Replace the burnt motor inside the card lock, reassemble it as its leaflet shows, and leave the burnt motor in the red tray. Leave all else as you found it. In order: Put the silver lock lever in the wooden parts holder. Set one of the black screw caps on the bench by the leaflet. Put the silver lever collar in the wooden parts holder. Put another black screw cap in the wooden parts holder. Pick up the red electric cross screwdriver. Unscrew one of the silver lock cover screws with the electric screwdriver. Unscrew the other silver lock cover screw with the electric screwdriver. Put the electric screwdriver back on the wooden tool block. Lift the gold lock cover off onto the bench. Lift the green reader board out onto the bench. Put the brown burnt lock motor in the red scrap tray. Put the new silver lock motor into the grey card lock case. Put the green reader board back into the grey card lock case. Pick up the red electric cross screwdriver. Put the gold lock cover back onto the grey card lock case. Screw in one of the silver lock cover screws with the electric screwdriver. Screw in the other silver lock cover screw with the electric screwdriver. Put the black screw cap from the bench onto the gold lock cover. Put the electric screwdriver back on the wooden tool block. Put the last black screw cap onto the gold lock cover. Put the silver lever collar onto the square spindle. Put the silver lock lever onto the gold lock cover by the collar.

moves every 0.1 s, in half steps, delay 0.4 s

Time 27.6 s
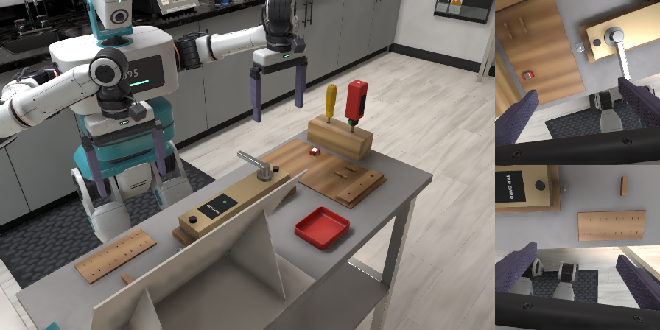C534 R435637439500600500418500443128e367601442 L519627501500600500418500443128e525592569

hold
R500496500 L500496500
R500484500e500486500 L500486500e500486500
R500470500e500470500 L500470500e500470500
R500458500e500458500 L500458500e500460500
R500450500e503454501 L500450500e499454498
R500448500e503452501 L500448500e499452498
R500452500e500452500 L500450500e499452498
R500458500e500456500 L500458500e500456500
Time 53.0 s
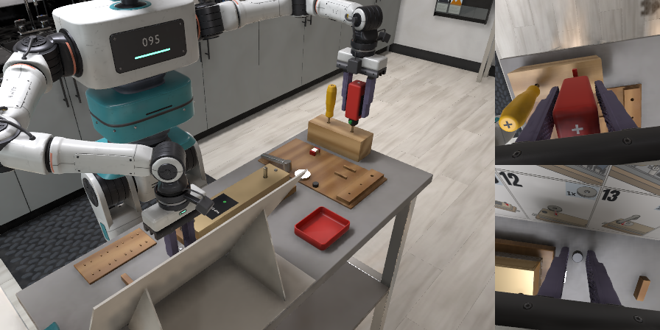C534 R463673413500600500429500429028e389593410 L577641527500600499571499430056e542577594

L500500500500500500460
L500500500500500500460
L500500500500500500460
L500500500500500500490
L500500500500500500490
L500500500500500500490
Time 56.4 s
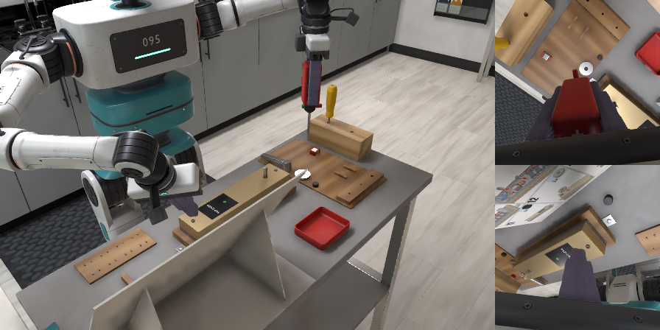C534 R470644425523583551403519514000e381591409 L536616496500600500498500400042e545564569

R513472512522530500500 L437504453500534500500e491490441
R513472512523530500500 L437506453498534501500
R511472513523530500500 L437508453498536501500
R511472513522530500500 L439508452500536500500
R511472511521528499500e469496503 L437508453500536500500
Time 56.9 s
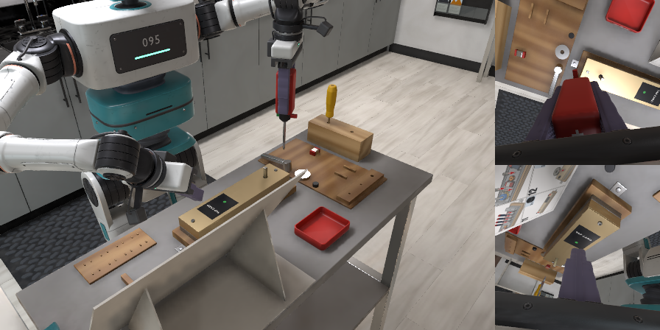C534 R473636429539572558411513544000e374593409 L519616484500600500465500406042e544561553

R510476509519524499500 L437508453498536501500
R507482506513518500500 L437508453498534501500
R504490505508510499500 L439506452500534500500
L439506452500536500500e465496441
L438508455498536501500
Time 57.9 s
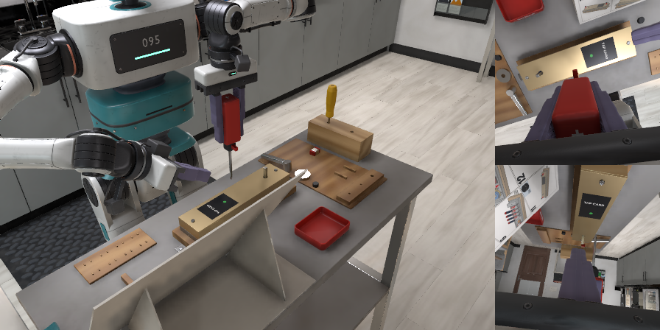C534 R477628433558558558429500571000e365593411 L486621458500600500414500448042e529561519

L497498499
hold
hold
hold
R507500506
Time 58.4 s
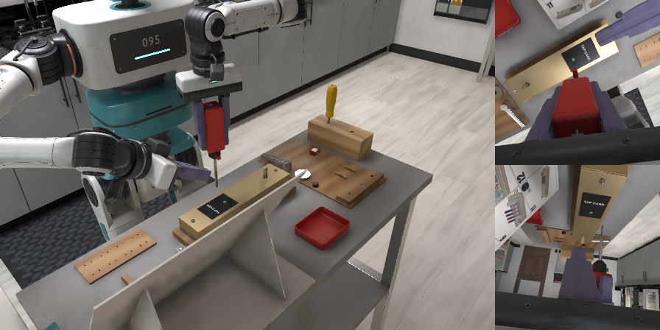C534 R477627433558558558429500571000e365593411 L480622454500600501409500458042e525561514

R515500516
R527500531
R534500540
R533500543
R525500538
R511500530
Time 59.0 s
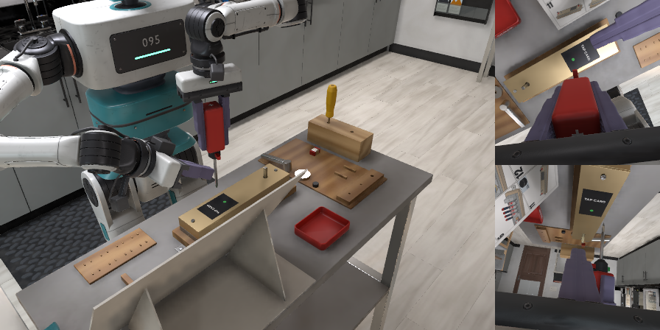C534 R480628436558558558429500571000e367593410 L480622454500600501409500457042e525561514

R500500522
R494500517
R492500514
hold
R497500503
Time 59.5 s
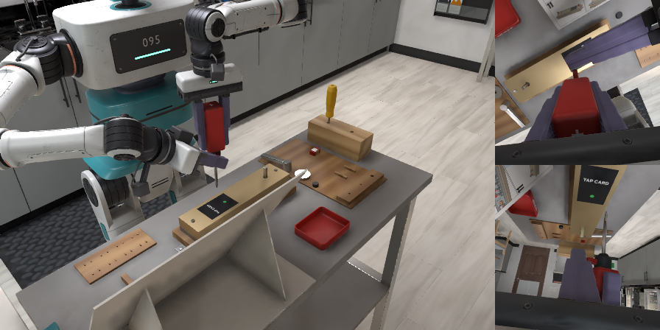C534 R486628446558558558429500571000e372594410 L480622454500600501409500457042e525561514

hold
hold
R502500489
R500500472
R480500454
R455504442498500501500 L499498498
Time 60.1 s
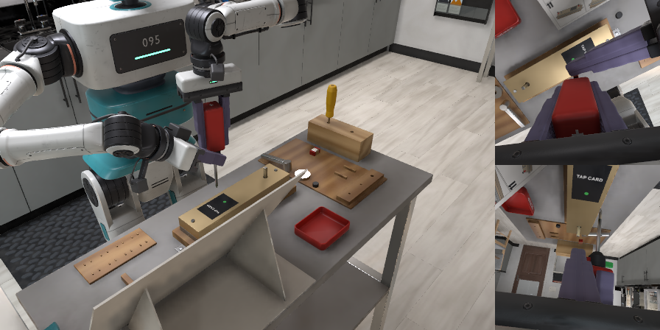C534 R485628447558558558429500571000e370594410 L480622454500600500410500457042e525561514

R439516446491500510500e455480504 L494498489500496500500
R432526457482500520540 L487496477500490500500
R429534465477500524540 L475496456499482498500
R426538468475500524540 L465496436497474499500
R426540468474500527540 L458494424497468499500
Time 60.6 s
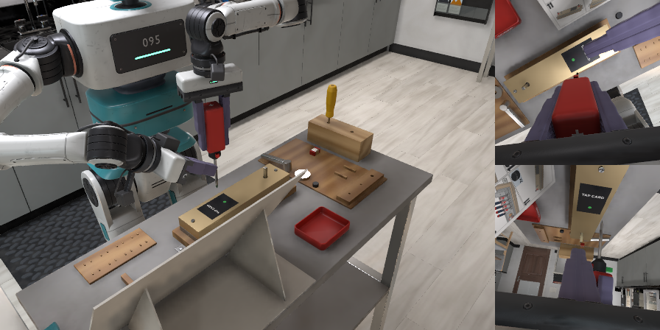C534 R476629436556561556429500571000e364592411 L480622453499600500410500456042e524561513

R426538468474500527540 L460494423497466499500
R426536468474500527537 L469504439498472501500
R424536469474500527500 L478514459498482501500
R425536471474500527500 L490522480
R425536471474498527500 L497522493
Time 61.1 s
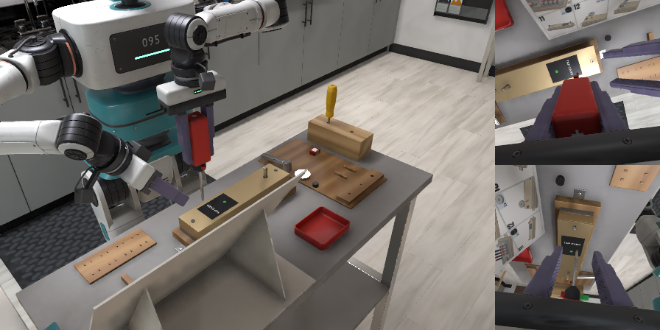C534 R457639426540583539430500571069e356587412 L471621436500600501423501436042e508561501

R426534468474498527500 L498514501
R426534468476500526500
R429530471477500524500 L500498500
R437526475478500521500e487490505
R457520482485500516500e494492502
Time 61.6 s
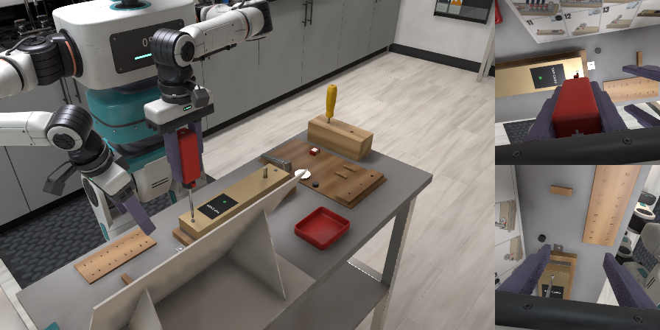C534 R436649418517597517429500571085e350585414 L468627431500600500429500430042e503564497

R474510488491500510500
R487504494496500506500
hold
hold
L501500502500498500500
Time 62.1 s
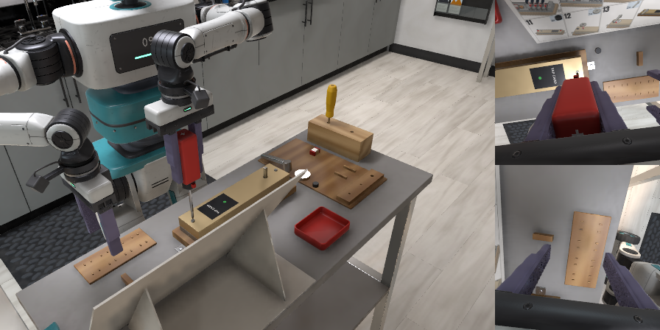C534 R422655412501600500429500571085e346584416 L468627431500600500429500430042e503564497

hold
L500504500
L500506500
L500508500
L500510500
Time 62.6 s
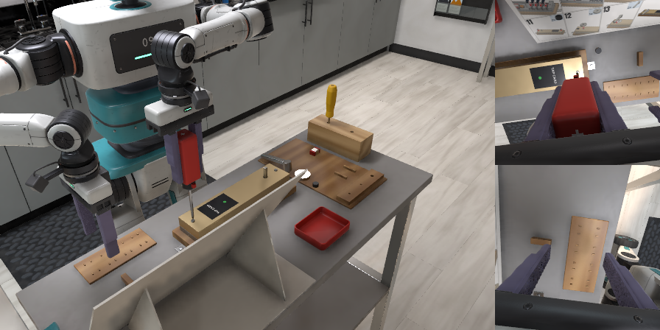C534 R421655412500600500430500571085e347584416 L468627431500600500429500429042e503564497

L501512502499500498500
R500502500 L500516500
hold
L502518499
hold
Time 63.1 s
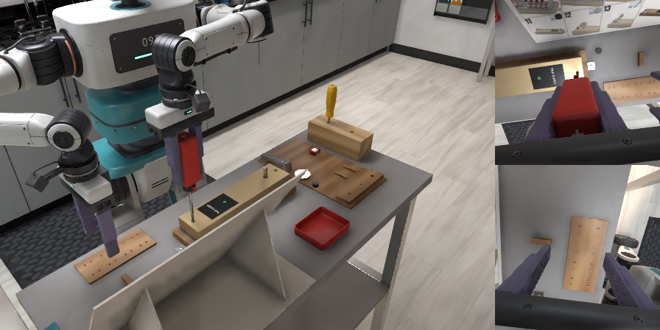C534 R421655412500600500430500571085e347583416 L467628431500600499429500429042e504565497

hold
hold
L502518499
hold
L502518499
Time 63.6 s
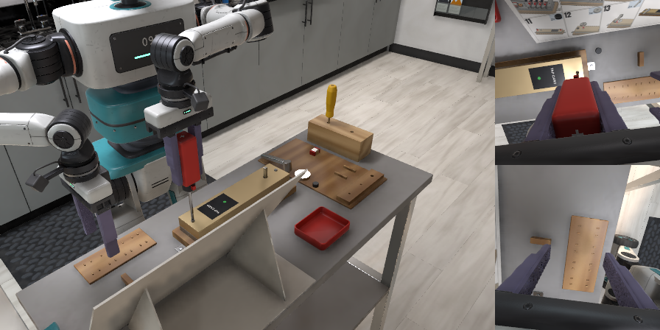C534 R421655412500600500429500571085e347584416 L467628431500600499429500429042e503565497

hold
hold
hold
hold
hold
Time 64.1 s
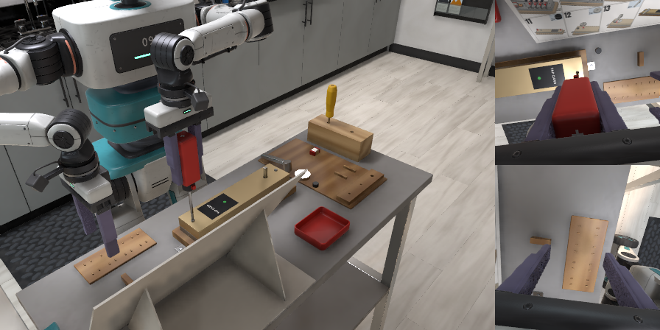C534 R421655412500600500430500571085e347584416 L467628431500600499429500429042e503565497

hold
L502520499
hold
L502520499
hold
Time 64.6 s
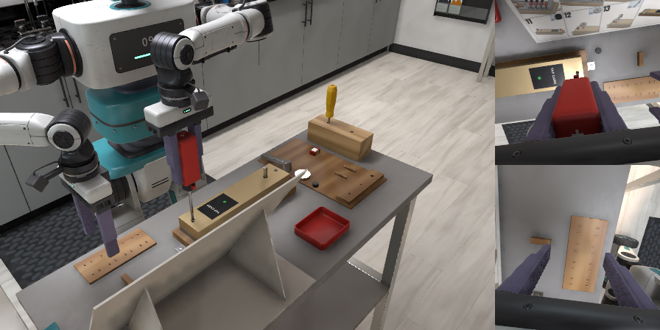C534 R421655412500600500430500571085e347584416 L467628431500600499429500429042e503565497

L502520499
hold
L502520499
hold
L502520499
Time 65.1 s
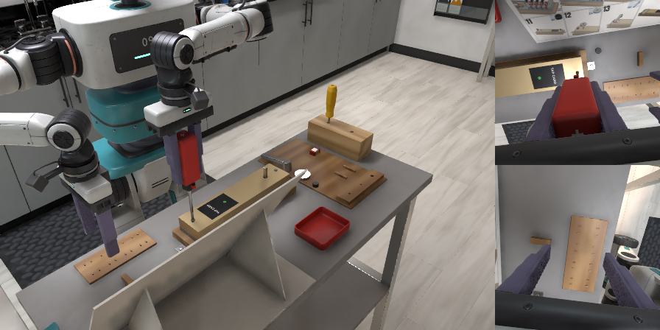C534 R421655412500600500430500571085e347584416 L467627431500600499429500429042e503565497

hold
hold
hold
hold
hold
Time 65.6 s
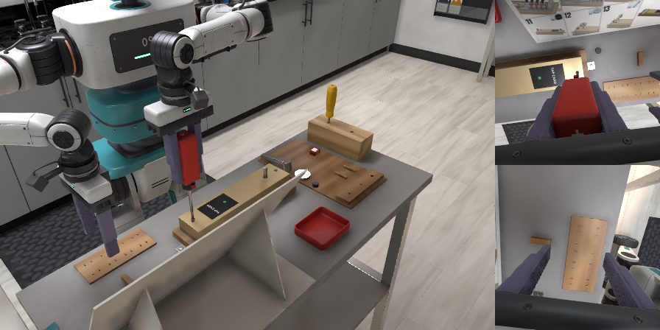C534 R421655412500600500430500571085e347584416 L467627431500600499429500429042e503564497

hold
hold
hold
L502510499
L502496499
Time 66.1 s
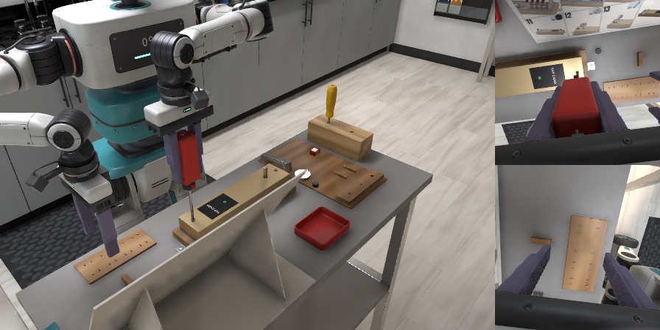C534 R421655412500600500430500571085e347584416 L467627431500600499429500429042e503564497

L503478503
L510460509
L532464535
L556478558
L571484569e582482563
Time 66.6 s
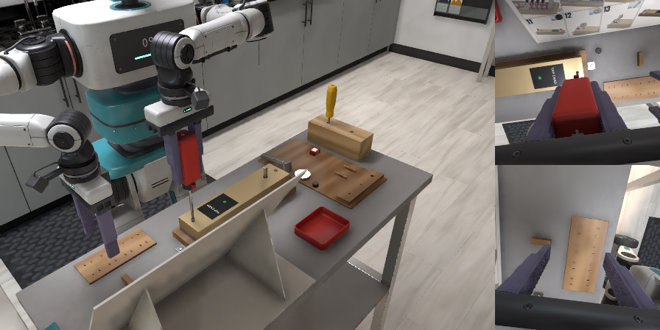C534 R421656412500600500430500571085e347584416 L468626431500600500429500429042e503564497

L575484574
L574486577
L574486577
L576486576
L574486577
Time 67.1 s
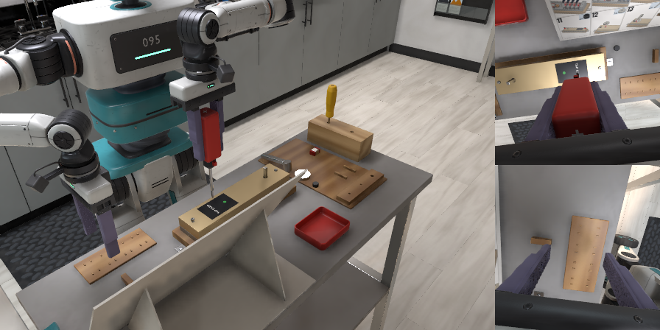C534 R422655412500600500429500571085e347584416 L482619446500600499429499429042e521559511

L574486577
L573490575
L569508570e536510583
L563526564e528516575
L546536547
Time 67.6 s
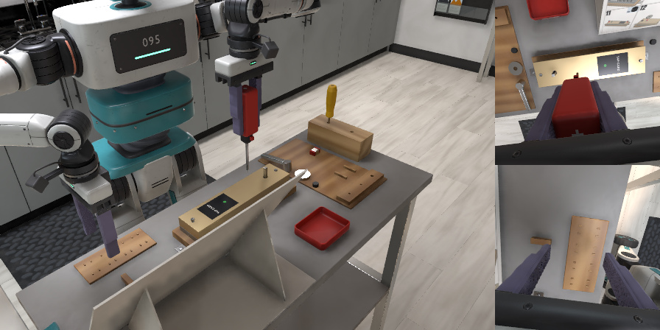C534 R421655412500600500430500571085e346584416 L503616466500600499429499429042e537560533

L526538529
L511534511
L503526503
L502512499
L500502500
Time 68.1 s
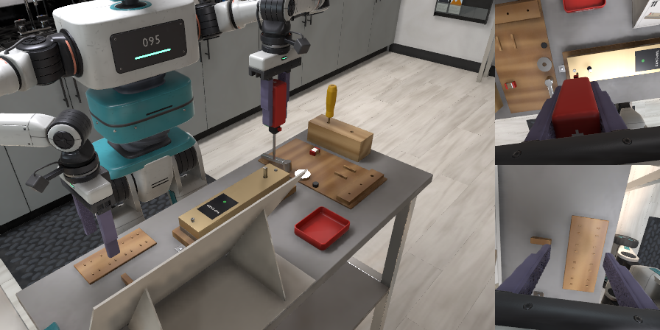C534 R422655412500600500430500571085e346584416 L517623480500600499429500429042e544565550

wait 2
L499500498
L499502498
L497504499
L498506501
L500508500
